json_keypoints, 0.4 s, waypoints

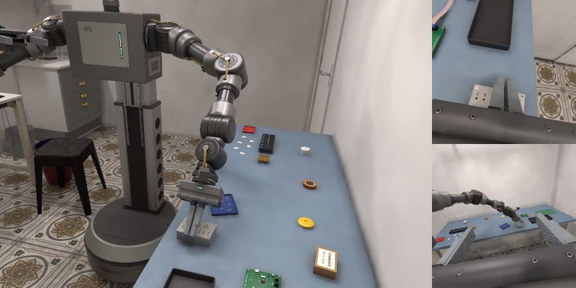R 435 -72 439, 16 98 -7, 98 -15 11, 110. L 691 554 44, 71 -5 -71, -7 -100 0, 4. Camera 1260 738 549, -89 -20 -40, -24 97 4
{"right": {"points": [416.5, -189.8, 447.3, 371.5, -61.9, 432.0, 499.3, -81.4, 445.8]}, "left": {"points": [606.3, 560.3, 128.4, 690.1, 542.8, 43.6, 691.8, 566.2, 43.6]}}

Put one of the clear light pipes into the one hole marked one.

{"right": {"points": [416.2, -190.2, 447.4, 371.3, -62.2, 432.1, 499.1, -81.7, 445.9]}, "left": {"points": [602.3, 561.1, 130.5, 686.0, 542.4, 45.6, 687.8, 568.0, 45.6]}}
